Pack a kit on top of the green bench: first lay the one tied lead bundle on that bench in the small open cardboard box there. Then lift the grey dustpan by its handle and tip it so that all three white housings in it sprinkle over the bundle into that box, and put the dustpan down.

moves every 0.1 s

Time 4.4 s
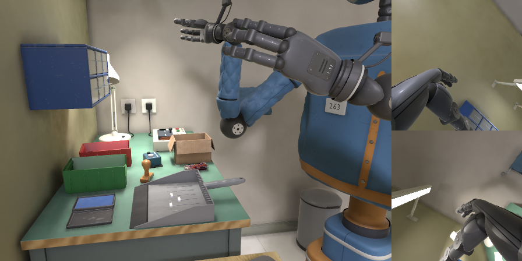C513 R483465508403483516515505599096t517487622i529606624m506607625r482607621e528550482 L522493376438489578570538561096t517513622i529394624m506393625r482393621e622565348

R501499500 L501499500
hold
Rr501490501
R502498500r504458495
Rr505436468
Rr504447448
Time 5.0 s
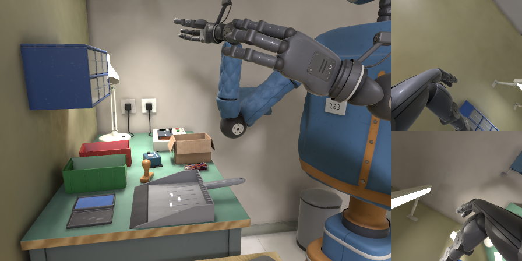C513 R483465508403483516515505599096t517487622i529606624m506607625r486566615e528550482 L522493376438489578570538561096t517513622i529394624m506393625r482393621e622565348

Rr501474453
Rr500496474
Rr500500492
Rr500500497
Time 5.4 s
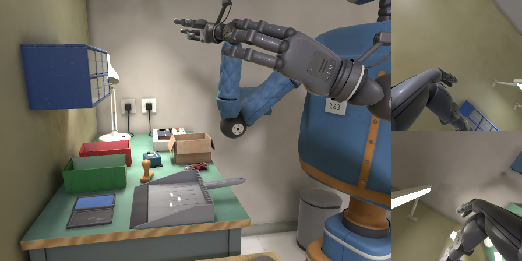C513 R483465508403483516515505599096t517487622i529606624m506607625r487540568e528550482 L522493376438489578570538561096t517513622i529394624m506393625r482393621e622565348

hold
R502498502501501501500
R501497503503501501500
R501495504505502501500e503504506
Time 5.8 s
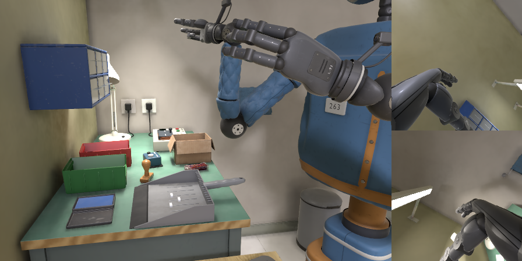C513 R483465508403481516516502599096t517487622i529606624m506607625r487540567e528551484 L522493376438489578570538561096t517513622i529394624m506393625r482393621e622565348

R501493504507503502500e504505506
R502492504509504503500e506507509
R502491504512504503500e507508513
R502490504514504503500e508509516
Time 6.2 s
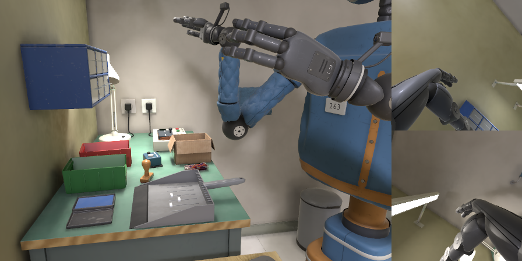C513 R483462510405476518521490597096t517487622i529606624m506607625r487540567e531553488 L522493376438489578570538561096t517513622i529394624m506393625r482393621e622565348

R501489503516504504500e509509518
R501488501518505504500e510509520
R501487497520505504500e511508522
R502487494522504505500e513508524
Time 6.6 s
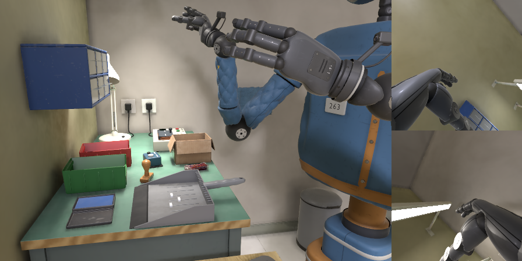C513 R483456510408465516530463588096t517487622i529606624m506607625r487540567e535557496 L522493376438489578570538561096t517513622i529394624m506393625r482393621e622565348

R501488490524503504500e514508525
R500490486527503504500e515507527
R499492481529502503500e516506528
R498496476530501502500e517504529
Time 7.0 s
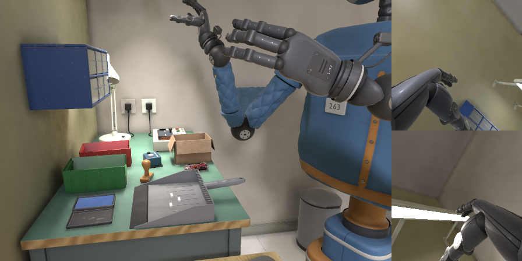C513 R482452502410456503535432564096t517487622i529606623m506607625r487540567e541560508 L522493376438489578570538561096t517513622i529394624m506393625r482393621e622565348

R498501472531499502500e517502530
R497507468533498501500e518500531
R496514465535497500500e518498531
R496521463535496499500e518495531 L502498500
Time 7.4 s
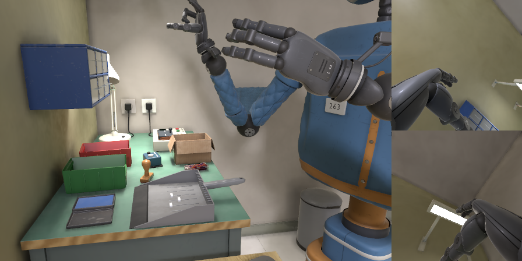C513 R480458487411460478535410525096t517487622i529606623m506607625r487540567e549560522 L522493376438489578570538561096t517513622i529394624m506393625r482393621e622565348

R496529462536494498500e517493530
R497537463536493496500e517491530
R499544467536492495500
R501550471536491494500
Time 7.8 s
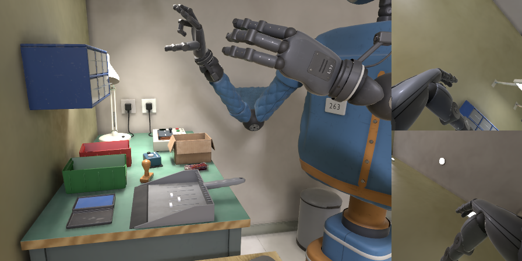C513 R478476471413484453529407477096t517487622i529606623m506607625r487540567e556557534 L522493376438489578570538561096t517513622i529394624m506393625r482393621e622565348

R503556476536491492500e514482531
R507560481536490491500
R510562488535489490500
R512563496533489489500e509481523
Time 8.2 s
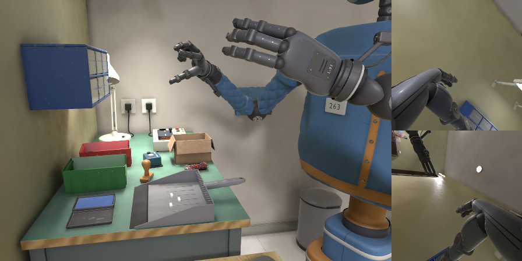C513 R481505464422524443525427436096t517487622i529606623m506607625r487540567e562549547 L522493376438489578570538561096t517513622i529394624m506393625r482393621e622565348

R515562502532489489500e507481520
R518559508531490489500e506480519
R520555514530490488500e504479518
R522550518528490487500e502479516
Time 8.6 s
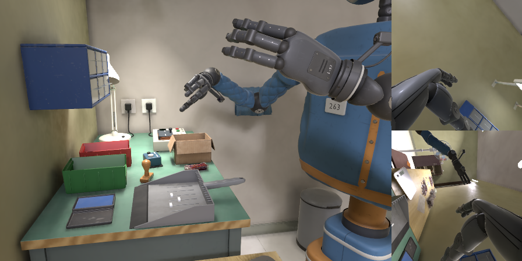C513 R489532469437561451527458413096t517487622i529606623m506607625r487540567e566541555 L522493376438489578570538561096t517513622i529394624m506393625r482393621e622565348

R522544522526490488500e501479514
R522539524524491489500e500481512
R522534525522492489500e499482510
R521528525521493489500e498483509
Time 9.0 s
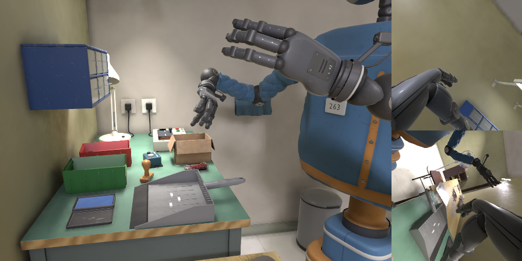C513 R499550480455584469534485407096t517487622i529606623m506607625r487540567e567533560 L522493376438489578570538561096t517513622i529394624m506393625r482393621e621565348

R519522525519493490500
R518517523516494491500
R515513521514495492500
R513510518512496494500
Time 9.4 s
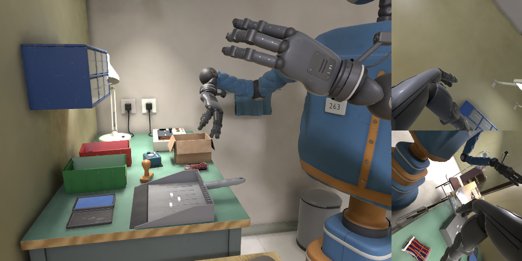C513 R506558491468594487541502409096t517487622i529606623m506607625r487540567e567527563 L522493376438489578570538561096t517513622i529394624m506393625r482393621e622565348

R511507514509497495500
R509504511507498496500
R506502507505498497500
R503500503
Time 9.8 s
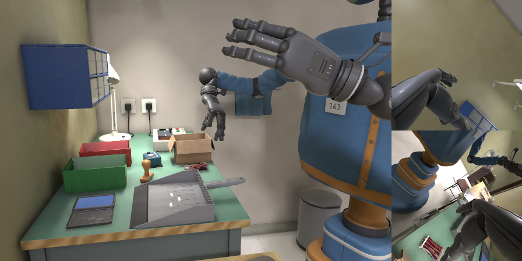C513 R509560495473596494544507411096t517487622i529606623m506607625r487540567e566525564 L522493376438489578570538561096t517513622i529394624m506393625r482393621e622565348

R502499501
hold
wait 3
R502498499
R503497499
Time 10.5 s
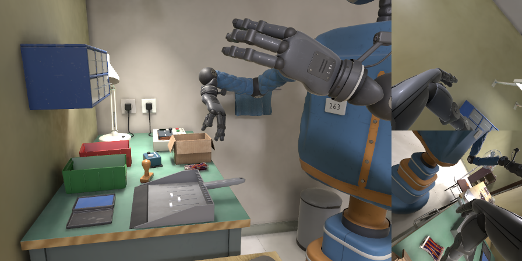C513 R509560496473596495544508411096t517487622i529606623m506607625r487540567e566525564 L522493376438489578570538561096t517513622i529394624m506393625r482393621e622565348

hold
hold
hold
R496504500500501497500t500504501i500497501m500496500
R492510501500501495500t500509502i499491501m500491500
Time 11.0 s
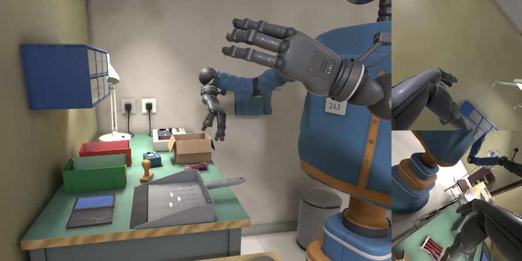C513 R509561496475597495544507411096t517488622i529606624m506606625r487540567e565524564 L522493376438489578570538561096t517513622i529394624m506393625r482393621e622565348

R489513502499501494500t500511501i499489501m500488500
R489514502499502493500t500512501i499488500m500488500
R490514501499502493500t500512500i499489500m500488500
R490514501499501494500t500512500i499488500m500488500
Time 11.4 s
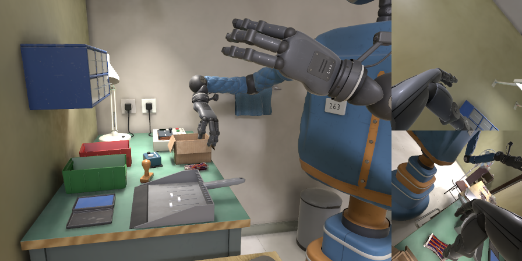C513 R504568496485599494543501410073t517502624i528591625m506592625r487540567e559521563 L522493376438489578570538561096t517513622i529394624m506393625r482393621e622565348

R490514502499501494500t500512500i499489500m500488500
R490515502499501494500t500510500i500495500m500495500r500500499
R491515501499501494500t500501500i500499500r500500499
R491515501500501494500t500501500i500498500m500498500
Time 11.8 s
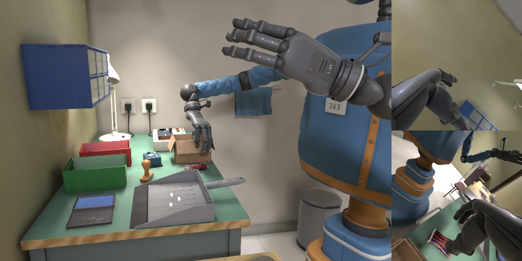C513 R500574497493600493542496409052t517513624i527581625m506582625r487540567e551517561 L522493376438489578570538561096t517513622i529394624m506393625r482393621e622565348

R492515502500502495500t501514498i499491499m500491498r500500498
R493515502499502496500t500501500i500498500m500498500r500500501
R495517501499501496500i500501500r500500501
R496517501500500497500
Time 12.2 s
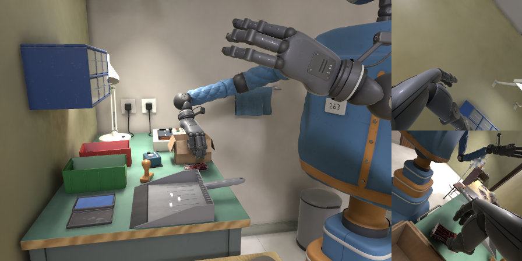C513 R496583498502600492539492408045t517517624i526578625m506579624r487540566e547520557 L522493376438489578570538561096t517513622i529394624m506393625r482393621e622565348

R499517500
R501517499
R501516500
R501513500
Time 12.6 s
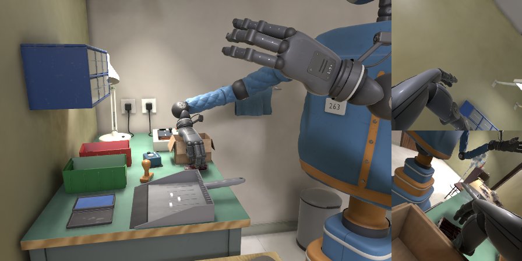C513 R495591498503600492539491408050t517514624i527580625m506580625r487540567e546527554 L522493376438489578570538561096t517513622i529394624m506393625r482393621e622565348

R501507500
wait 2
R502498499
Rt500503500i500497500m500497500
Rt500505500i500495500m500495500
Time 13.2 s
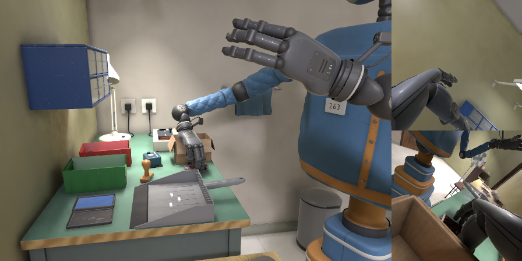C513 R495593498503600492539492408049t517514624i527579625m506580625r487540567e546528553 L522493376438489578570538561096t517513622i529394624m506393625r482393621e622565348

Rm500495500
Rt500505500i500495500m500495500
Rt500504500i500495500m500495500
Rt500504500i500495500m500495500
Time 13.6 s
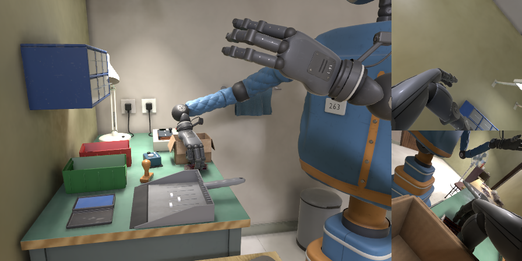C513 R495593498503600492539492408037t517520624i526573625m506574625r487540567e546528553 L522493376438489578570538561096t517513622i529394624m506393625r482393621e622565348

Rt500504500i500495500m500495500
Rt500500499i500495500m500499500
Rt500499500i500495500
Rt500506499i500498499m500497499
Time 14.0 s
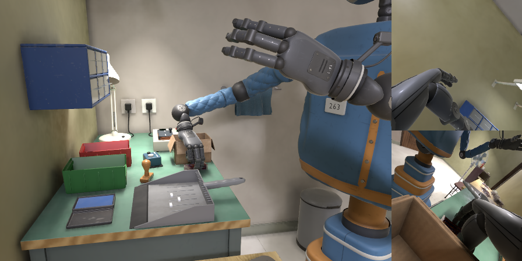C513 R495593498503600492539492408034t517519624i525568625m506571625r487540567e546528553 L522493376438489578570538561096t517513622i529394624m506393625r482393621e622565348

Rt501515498i500496499m500494498r500500498
Rt502522495i500494498m500491497r500500497
R501496500t502521495i499492498m500490497
R502487500t502521495i499490498m500489497r500500497e498491503
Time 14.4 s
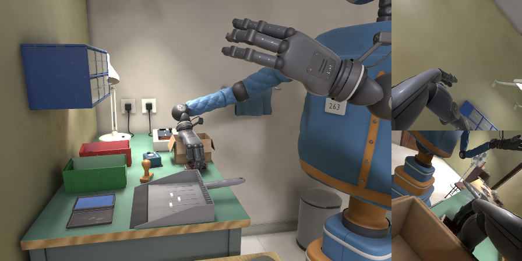C513 R495592498503600492539491408030t517523623i526569625m506570625r487540564e546528553 L522493376438489578570538561096t517513622i529394624m506393625r482393621e622565348

R502476500t501520495r500500497e496483506
R501463500
R501452500500501500500r500500497
R501446501500502500500
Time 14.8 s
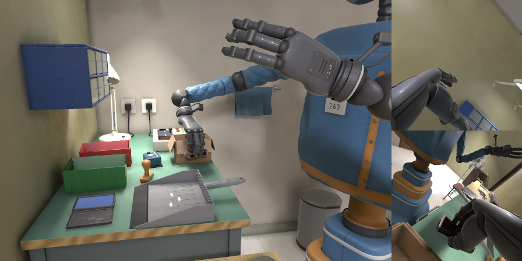C513 R495575498503600492538492408030t516523624i525568625m506570625r487540560e546517557 L522493376438489578570538561096t517513622i529394624m506393625r482393621e622565348

R502448502500503500500
R502462504499508499500t502520495r500501497e510496507
R502477507499513499500e518521505
R501488511500516500500e521525504
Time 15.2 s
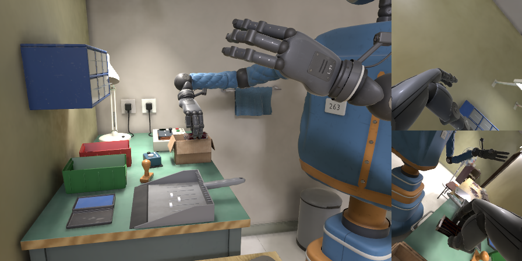C513 R495562500503600491527491404030t517523624i525568625m506570625r487541558e550514561 L522493376438489578570538561096t517513622i529394624m506393625r482393621e622565348

R500494512500518501500e521519504
R500498512500519500500r500502499e521518503
R500500512500519500500e520517502
R499500511500518500500
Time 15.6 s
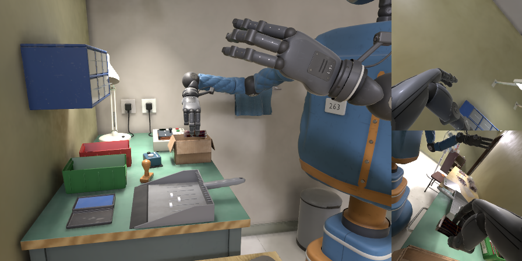C513 R494561506500600491496491400030t517523624i525568625m506570625r486543556e560523562 L522493376438489578570538561096t517513622i529394624m506393625r482393621e622565348

R500500511500518500500
R500499511501519500500
R501499512501519500500
R500499511500518500500
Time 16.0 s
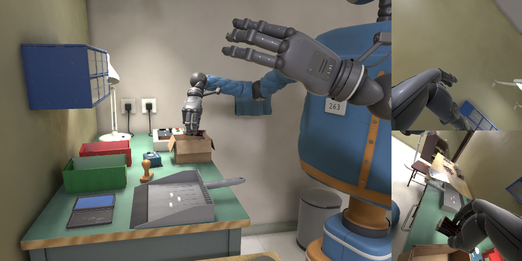C513 R493562511498600492468491405030t517523624i525568625m506570625r486543556e569528563 L522493376438489578570538561096t517513622i529394624m506393625r482393621e622565348

R500500511500518501500
R500500511500519501500
R500499511500519500500
R500499511500518500500
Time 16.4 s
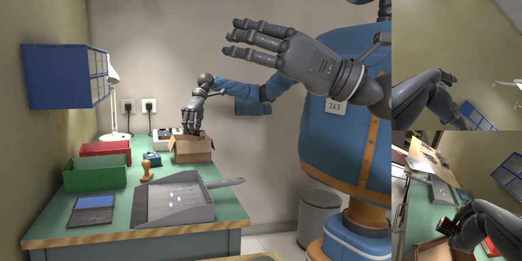C513 R493562516495600493443491418030t517523624i525568625m506570625r486543556e577532562 L522493376438489578570538561096t517513622i529394624m506393625r482393621e622565348

R500499512500518500500
R500499512500519500500e514502500
R500499511501519500500
R500499511501518500500
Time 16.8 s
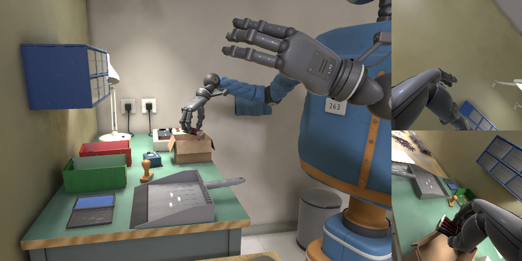C513 R492563522494600495423492437030t517523624i525568625m506570625r486543556e583534562 L522493376438489578570538561096t517513622i529394624m506393625r482393621e622565348

R500500511500518501500
R500500511500519501500
R500499511500519500500t503520495
R500499511500518500500
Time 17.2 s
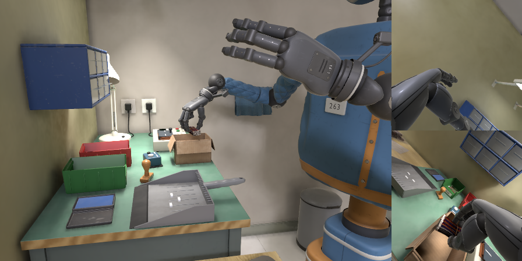C513 R491563527492600496408491461030t517522624i525568625m506570625r486543556e588536561 L522493376438489578570538561096t517513622i529394624m506393625r482393621e622565348

R500499510500517500500
R500499508500514500500
R501499506500510500500
R501498504501506500500
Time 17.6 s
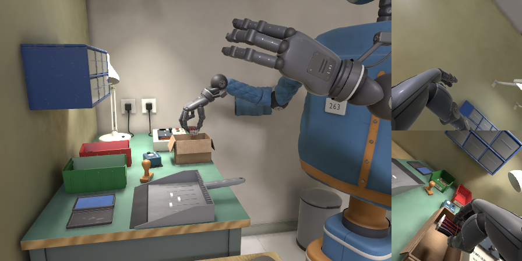C513 R491564530492600498403491478030t517522624i525568625m506570625r486543556e589538559 L522493376438489578570538561096t517513622i529394624m506393625r482393621e622565348

R501498501
hold
R501498499500500500500
hold
hold
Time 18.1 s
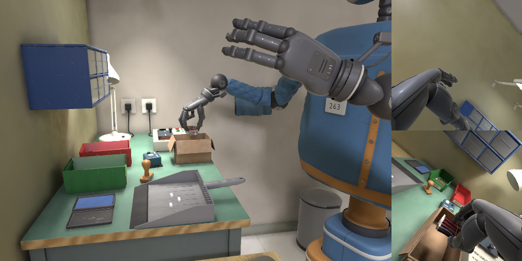C513 R491564530492600499402492481030t517522624i525568625m506570625r486543556e589539559 L522493376438489578570538561096t517513622i529394624m506393625r482393621e622565348

R502504499
R501513499
R501522499
R501529500500500501500
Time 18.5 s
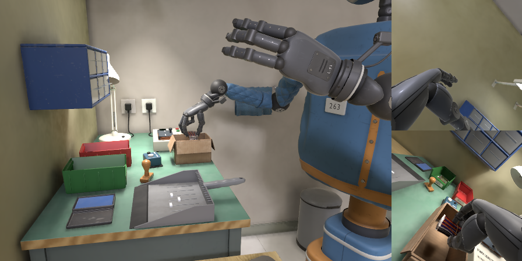C513 R491571530492600499402492481030t517522624i525568625m506570625r486543556e590540558 L522493376438489578570538561096t517513622i529394624m506393625r482393621e622565348

R501534500
R501535500
R501531499
R502524499
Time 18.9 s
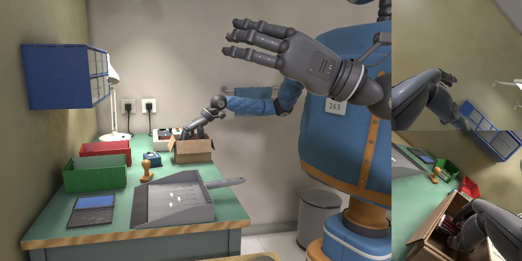C513 R490586530491600498402491481030t517522624i525568625m506570625r486543556e593545555 L522493376438489578570538561096t517513622i529394624m506393625r482393621e622565348

R502517500
R501512500
R501506500
hold
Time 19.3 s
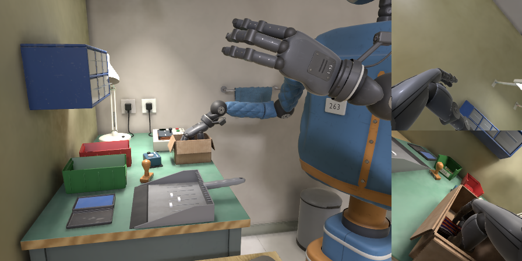C513 R491591530491600498402491481030t517522624i525568625m506570625r486543556e594547553 L522493376438489578570538561096t517513622i529394624m506393625r482393621e622565348

hold
Rt501519495
R501499499t500509499i500495499m500495499
Rt500499500i500501500m500500501
Rm500501500
Rt500499500i500502500m500502500
Rt500499500i500502500m500502499
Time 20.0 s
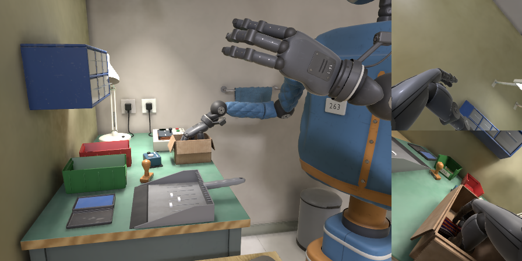C513 R491591530491600498402491481034t517520624i526570625m506571625r486543556e594547553 L522493376438489578570538561096t517513622i529394624m506393625r482393621e622565348

Rt500497500i500504500m500503500
Rt500494500i501507500m500505500r500498504
Rt500496500r500499505
Rt500499500r500499505
